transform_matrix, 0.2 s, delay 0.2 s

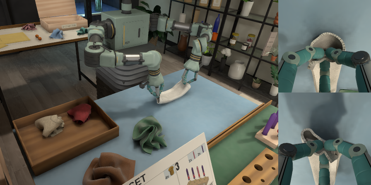R 497 -107 58, 0 24 -97, -87 49 12, 5, tips 0 -11 144, 8 3 144, -10 5 144. L 494 137 57, 0 -24 -97, 87 48 -12, 4, tips 0 10 144, 8 -5 144, -9 -5 144. Base. Camera 1205 -825 712, -65 54 -54, 61 79 6
right matrix: -0.501 -0.865 0.002 0.497 -0.840 0.487 0.239 -0.107 -0.208 0.118 -0.971 0.058; gripper: 0.005; thumb: 0.000 -0.011 0.144; index: 0.008 0.003 0.144; middle: -0.010 0.005 0.144
left matrix: -0.497 0.867 0.002 0.494 0.841 0.483 -0.245 0.137 -0.213 -0.120 -0.970 0.057; gripper: 0.004; thumb: 0.000 0.010 0.144; index: 0.008 -0.005 0.144; middle: -0.009 -0.005 0.144
base: 0.000 0.000 0.000

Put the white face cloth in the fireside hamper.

right matrix: -0.501 -0.865 0.002 0.497 -0.840 0.487 0.239 -0.108 -0.208 0.118 -0.971 0.088; gripper: 0.000; thumb: 0.000 -0.010 0.143; index: 0.003 0.002 0.141; middle: -0.006 0.004 0.142
left matrix: -0.498 0.867 0.001 0.494 0.841 0.483 -0.245 0.136 -0.213 -0.121 -0.970 0.087; gripper: 0.000; thumb: 0.000 0.000 0.139; index: -0.006 0.004 0.134; middle: 0.006 0.003 0.135
